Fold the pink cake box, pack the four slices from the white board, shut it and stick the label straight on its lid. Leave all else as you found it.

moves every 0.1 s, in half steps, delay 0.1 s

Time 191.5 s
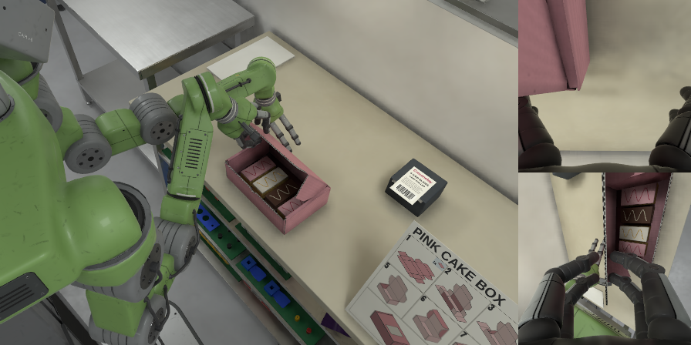C552 R502704446545581538438559448012t518487646i518514646m482511647r482485646e457701364 L514755495516598513436500577126t518601627i518397628m482399629r482601629e440693444

Rt500504500i500496500m500495500r500504500
Rt500504500i500496500m500495499r500504500
Rt500504500i500496500m500496499r500504500
Rt500499500i500496500m500500499r500504500
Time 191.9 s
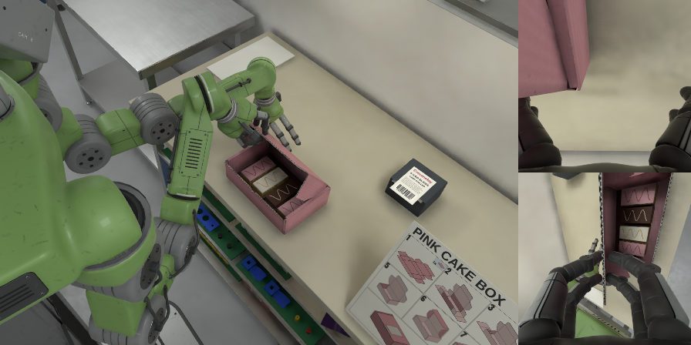C552 R502704446545581538438559448004t518491647i518510646m482507647r482489646e457701364 L514755495516598513436500577126t518601627i518400630m482399629r482601629e440693444

Ri500496500r500504500 Li500496496
Rt500501500i500498500m500499500r500501500 Li500495496
Rt500507498i500493497m500490497r500507497
Rt500512495i500486492m500483492r500515492
Rt500515493i500481490m500479489r500520490 Li500496497
Rt500514493r500519490
R498500497504502495500i500483491r500518491 Li500498498
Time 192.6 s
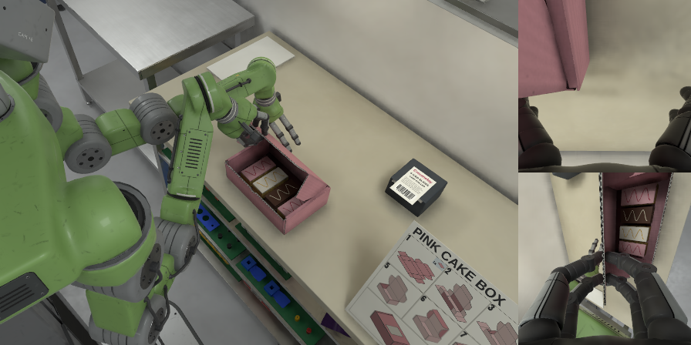C552 R502704446545581538438559448000t518492646i518506646m482506646r482492646e457701364 L514755495516598513436500577126t518601627i518395627m482399629r482601629e440693444

R490512492517502482500
R483524485528500467500 Li500501500
R480530480533500459500 Li500501500
R481532482535500455500 Li500501500
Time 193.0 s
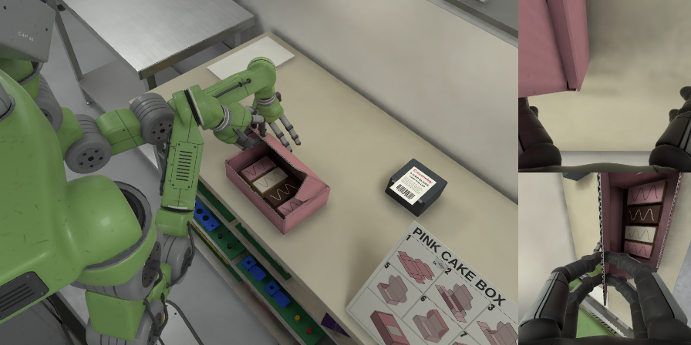C552 R500706445557567547448574457000t518492646i518506645m482506646r482492646e452713353 L514755495516598513436500577126t518601627i518397628m482399629r482601629e440693444

R485536484535500455500e476574401 Le501498502
R487542484535500455500i500485492m500481490 Li500497497
R491550487535502455500 L499500498500502500500
R492554491537502454500i500487494m500483492 Li500496496
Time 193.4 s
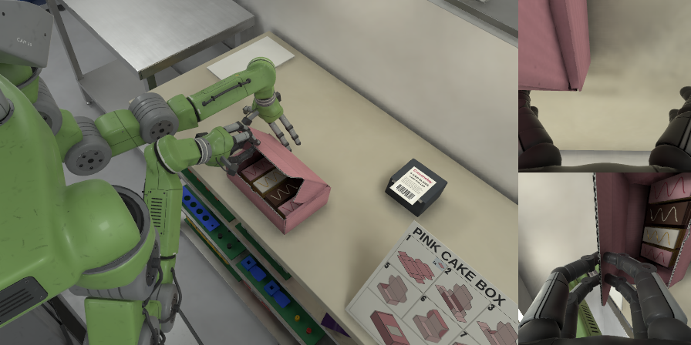C552 R497711441573534560473594478000t518491647i518505644m482505645r482491646e448726333 L514754495516598513436500577126t518601627i518400630m482399629r482601629e440693444

R494562494537500454500i500485493m500482491 Li500495496
R499566498535500455500
R510568508534500456500 Li500494495
R518568517531498460500
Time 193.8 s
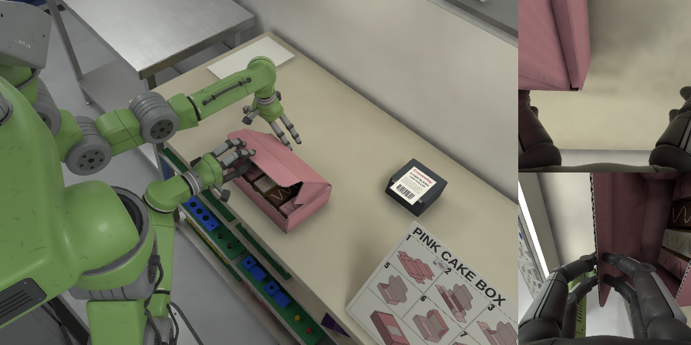C552 R495720439578494563504600504000t518490647i518503644m482503644r482490646e448732324 L515754495516598514435500576126t518601627i518399629m482399629r482601629e440692445

R524560522527498468500
R522546522519498478500t500515493i500484491 Li500496496
R514528515510498486500m500481490 L497502495
R508516509506498494500t500514494i500481489m500480489r500519491
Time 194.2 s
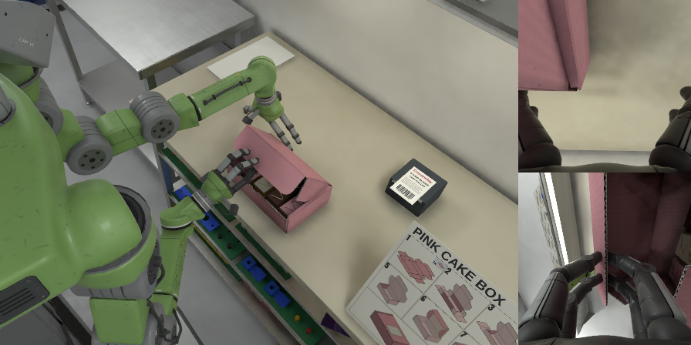C552 R499729443573468560525595520000t519491646i518506646m482505646r482491646e448736330 L515754496516598513435500576126t518601627i518397628m482399629r482601629e440693445

R505510504502500499500
hold
R501504502t500513494i500482490m500479488
hold
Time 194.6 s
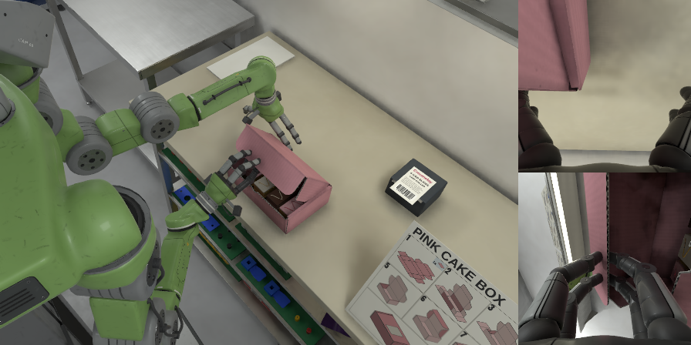C552 R500730444572465559527594523000t519491646i518506646m482505646r482490646e448736331 L515754495516598513435500576126t518601627i518398629m482399629r482601629e440692445

hold
R497496499t500509496i500486492m500485492r500513494
R494486494t500503499i500496498m500495498r500504499
R488480489496500505500t500499500i500501500m500501500r500499500 Li500495496
R478480481493500507500t500498500i500502500m500502500r500498500
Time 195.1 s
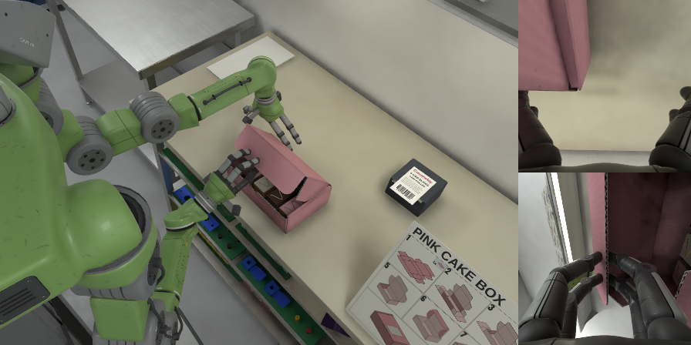C552 R499728443573466560526594521000t519490647i518507646m482506647r482490646e448735329 L515755496516598513435500576126t518601627i518397628m482399629r482601629e440693445

R459486463488498515500t500498500i500502500m500502500r500498500
R442488445481498522500t500498500i500503500m500503500r500498500 Li500500499
R445474445473500535500t500494500i500508500m500508500r500494500 Li500502501
R461458459463500546500t500489500i500513501m500514500r500489500 Li500503502
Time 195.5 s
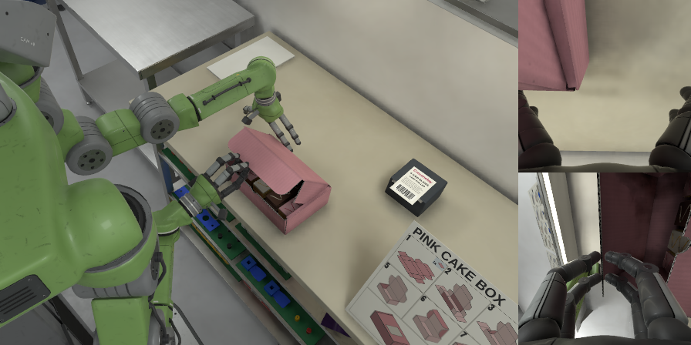C552 R489725434576486563511599509008t519487647i518510646m482509647r482487646e450732317 L514755495516598513436500577126t518601627i518396627m482399629r482601629e440693444

R481440482455500556500t500485500i500518501m500518500r500484500
R497430499450500562500t500483500i500519501m500520500r500482500
R516428521449498560500t500484500i500519500m500519500r500482500
R535432539453498555500r500489500
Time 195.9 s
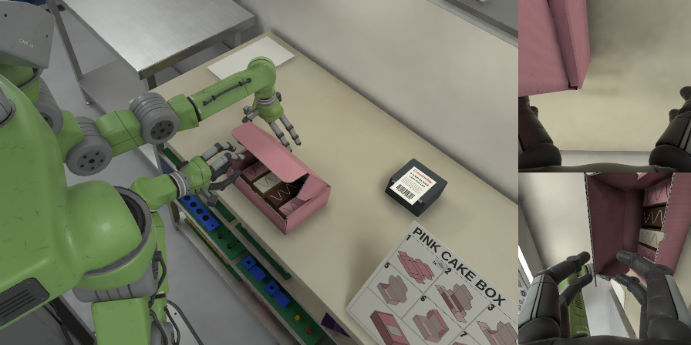C552 R489714433571537559471593476047t519467647i518530647m482530647r482468647e449726327 L515755495516598513436500577126t518601627i518398629m482399629r482601629e440693444

R554436553456498553500
R563438559458498552500
R565460555461498547500
R561490549466500539500
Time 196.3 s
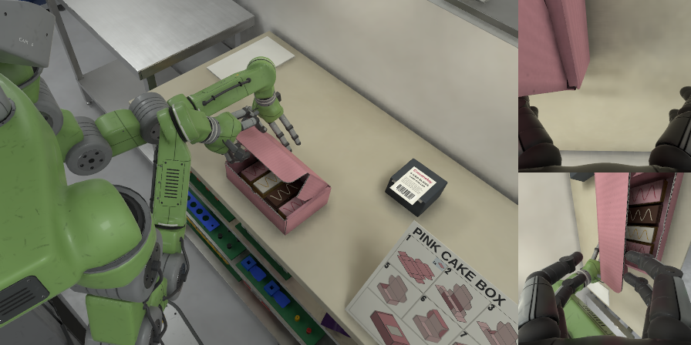C552 R501704444551575543443567452060t519462647i518538647m482537647r482462647e455708361 L514755495516598513436500577126t518601627i518398629m482399629r482601629e440693444

R541520530475500528500e542434553 Le500502500
R514538510488500515500 Li500497497
R489550491
R473554477503500498500
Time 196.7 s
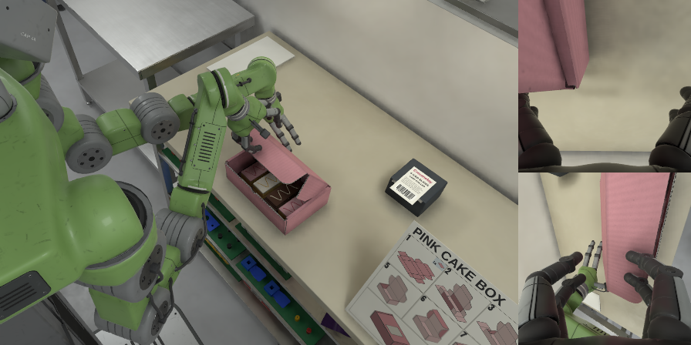C552 R505710448540585534435552445060t519462647i518538647m482538647r482462647e460701367 L515755495516598513436500577126t518601627i518399629m482399629r482601629e440693444

R471550474507500493500 Li500497497
R476548478509500489500
R489546491513500487500m500501500
R504544502513500484500 Li500496497
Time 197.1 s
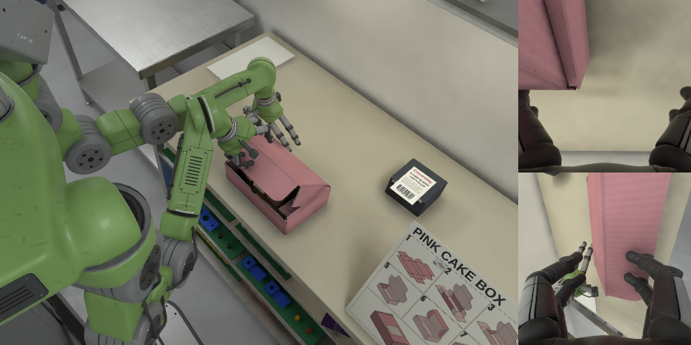C552 R501720444546580539439560448060t519462647i518538647m482538646r482462647e455711357 L514755495516598513436500577126t518601627i518399630m482399629r482601629e440693444

R515540512512500485500i500501500 Li500496496
R520536516
R516538513
R509542506498500501500i500499500
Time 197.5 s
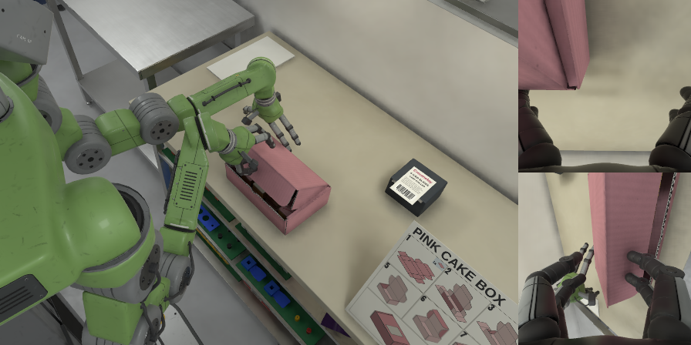C552 R504727447550575543443566451062t519462647i518540646m482539646r482462647e454716354 L514755495516598513436500577126t518601627i518399630m482399629r482601629e440693444

R502546499496500505500 Li500495496
R497546495494500509500i500498500m500498501
R495540496490500514500 Li500495496
R499532498485500517500
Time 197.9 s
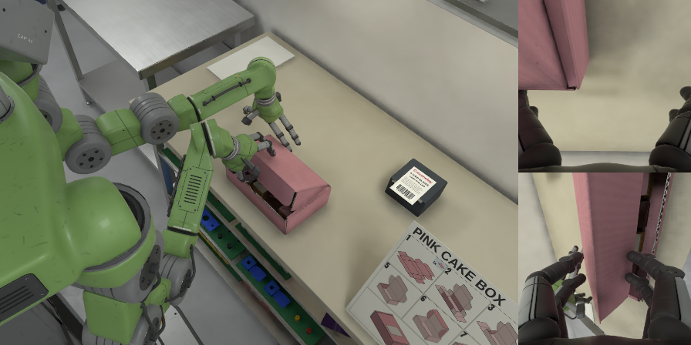C552 R503736446545580539439559448061t519462647i518539646m482539647r482462647e455716354 L514755495516598513436500577126t518601627i518396627m482399629r482601629e440693444

R502524499483500521500
R503518501480500525500i500498501m500498500 Li500499499
R504516502477500527500i500499501m500499500r500500501 Li500500499
R504512502477500527500t500504500i500493500m500494499r500506500 Li500501500
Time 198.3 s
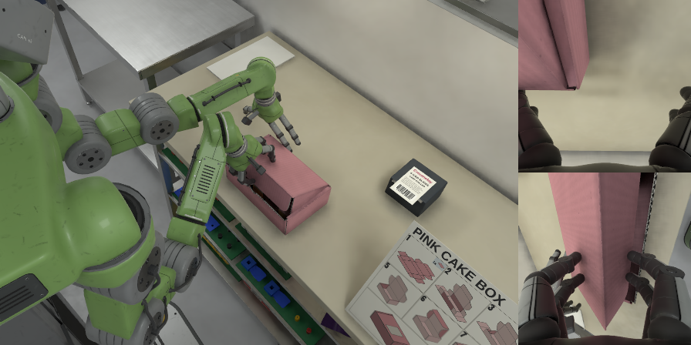C552 R503740446531591527431542441064t519461647i518541647m482541647r482461647e459711362 L514755495516598513436500577126t518601627i518395627m482399629r482601629e440693444

R503510501482500519500t500507499i500488498m500489498r500510499
Li500498498
Ri500490498m500491499
Rt500502500i500493499m500494500r500506500
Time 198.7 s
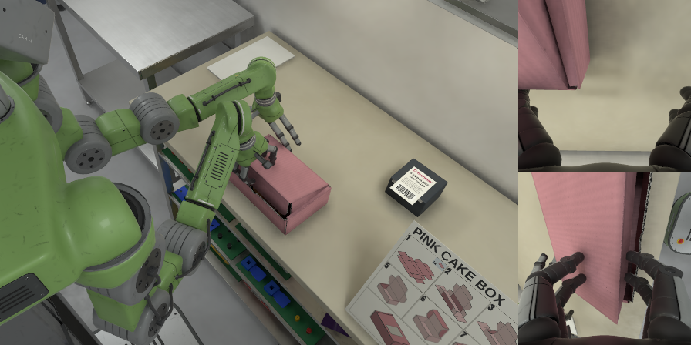C552 R504741446524595521428532438057t519464646i518537646m482537646r482463646e462707366 L515755495516598513436500577126t518601627i518398629m482399629r482601629e440693444

Rt500501500i500496500m500497500r500504500
Rt499500500i500498500m500498500r500502500
R496506493498500504500t500501500i500499500m500499500r500501500
R491506487t501500500i500500499m500500499r500499500
